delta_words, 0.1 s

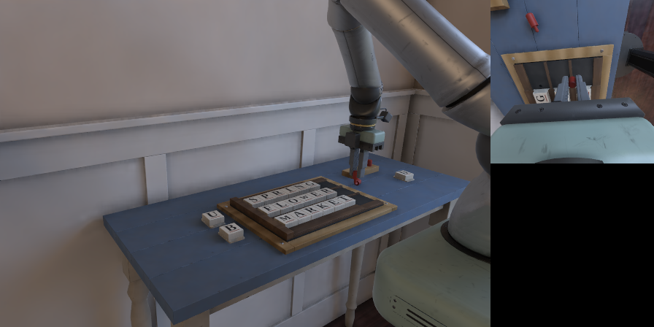R 307 326 930, 0 100 0, 58 0 -82, 14. Base. Camera 1212, 0 31 95, 100 -1 0

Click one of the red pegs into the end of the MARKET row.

R left 15 down 12 near 37 tipaway 0 close 14 B500500500
